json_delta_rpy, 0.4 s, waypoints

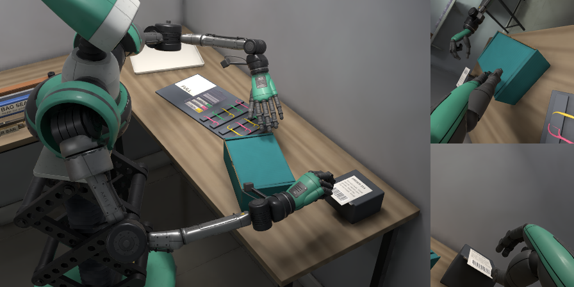R 673 -166 125, 68 44 -59, 50 31 81, 26, tips 15 27 124, 24 67 125, 7 67 125, -10 40 66, -21 39 59. L 530 205 107, 19 3 -98, -8 100 2, 29, tips 56 -104 74, 27 -143 97, 4 -153 102, -17 -145 97, -40 -122 85. Base. Camera 400 -1275 1120, -1 80 -61, 100 2 0

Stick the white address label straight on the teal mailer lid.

{"right": {"position": {"x": 1.8, "y": 3.1, "z": -20.3}, "rotation": {"roll": 2.3, "pitch": -3.7, "yaw": -0.1}, "thumb": {"thumb_x": 0.1, "thumb_y": -0.3, "thumb_z": 0.1}, "index": {"index_x": 0.0, "index_y": -0.1, "index_z": 0.5}, "middle": {"middle_x": 0.0, "middle_y": 0.2, "middle_z": 0.1}, "little": {"little_x": -0.1, "little_y": 0.0, "little_z": -0.4}}, "left": {"position": {"x": -2.5, "y": -1.1, "z": 1.9}, "rotation": {"roll": 0.1, "pitch": -0.2, "yaw": 0.0}, "index": {"index_x": 0.0, "index_y": -0.2, "index_z": 0.4}, "middle": {"middle_x": 0.3, "middle_y": 0.0, "middle_z": -0.3}, "ring": {"ring_x": 0.0, "ring_y": 0.1, "ring_z": 0.2}}, "base": {"forward": -1.0, "left": -0.2, "turn_left": 0.0}}
